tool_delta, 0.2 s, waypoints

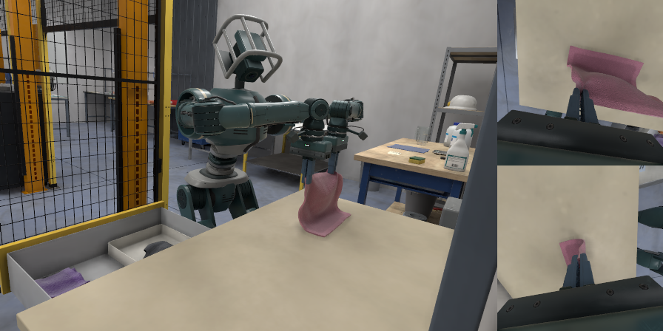R 195 247 900, 1 100 0, -80 1 60, 3. L 313 250 1062, 1 100 0, -60 0 -80, 4. Base. Camera 568, 2 24 97, 100 -8 0

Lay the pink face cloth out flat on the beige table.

R501518517500500500498 L483500517500500500496 B500500500
